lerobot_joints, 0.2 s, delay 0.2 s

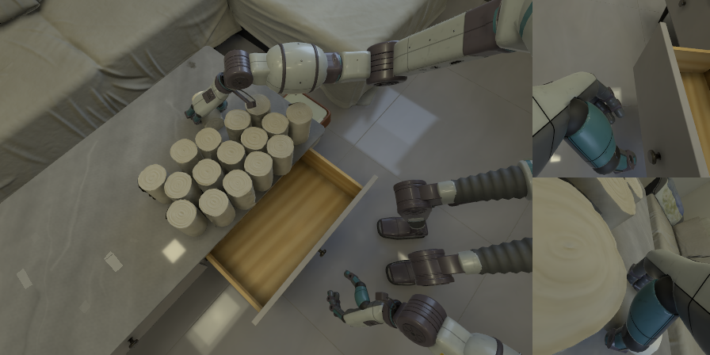R joints 52 32 -7 88 27 -56 -25, 815 -451 496, 16 -34 -93, 91 41 0, 68, tips 22 14 154, 30 103 155, 6 103 154. L joints 12 44 -32 125 -2 -53 127, 408 147 401, 22 -69 -70, -55 -68 50, 60, tips 21 -17 153, 30 -98 154, 6 -98 154. Torso joints 254. Camera 604 155 1317, 2 -39 -92, -100 4 -4
{"right_j1.pos": 51.8, "right_j2.pos": 31.9, "right_j3.pos": -7.4, "right_j4.pos": 87.7, "right_j5.pos": 26.9, "right_j6.pos": -56.3, "right_j7.pos": -25.1, "right_grip.pos": 57, "right_thumb_x.pos": 21.9, "right_thumb_y.pos": 14.5, "right_thumb_z.pos": 153.5, "right_index_x.pos": 30.2, "right_index_y.pos": 103.1, "right_index_z.pos": 154.6, "right_middle_x.pos": 6.3, "right_middle_y.pos": 102.8, "right_middle_z.pos": 154.2, "left_j1.pos": 12.2, "left_j2.pos": 43.7, "left_j3.pos": -32.4, "left_j4.pos": 124.9, "left_j5.pos": -1.9, "left_j6.pos": -52.7, "left_j7.pos": 126.9, "left_grip.pos": 51, "left_thumb_x.pos": 21.0, "left_thumb_y.pos": -17.5, "left_thumb_z.pos": 153.2, "left_index_x.pos": 30.0, "left_index_y.pos": -98.2, "left_index_z.pos": 154.3, "left_middle_x.pos": 5.5, "left_middle_y.pos": -98.0, "left_middle_z.pos": 154.5, "t1.pos": 253.5}

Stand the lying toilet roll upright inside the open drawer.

{"right_j1.pos": 53.3, "right_j2.pos": 33.2, "right_j3.pos": -7.0, "right_j4.pos": 91.4, "right_j5.pos": 27.6, "right_j6.pos": -61.0, "right_j7.pos": -23.8, "right_grip.pos": 45, "right_thumb_x.pos": 23.6, "right_thumb_y.pos": 47.6, "right_thumb_z.pos": 147.6, "right_index_x.pos": 29.8, "right_index_y.pos": 82.6, "right_index_z.pos": 152.1, "right_middle_x.pos": 5.8, "right_middle_y.pos": 88.2, "right_middle_z.pos": 151.4, "left_j1.pos": 12.1, "left_j2.pos": 43.7, "left_j3.pos": -32.4, "left_j4.pos": 124.8, "left_j5.pos": -2.0, "left_j6.pos": -52.6, "left_j7.pos": 126.9, "left_grip.pos": 50, "left_thumb_x.pos": 21.8, "left_thumb_y.pos": -17.9, "left_thumb_z.pos": 152.5, "left_index_x.pos": 29.9, "left_index_y.pos": -97.9, "left_index_z.pos": 154.3, "left_middle_x.pos": 5.6, "left_middle_y.pos": -98.4, "left_middle_z.pos": 154.0, "t1.pos": 253.6}
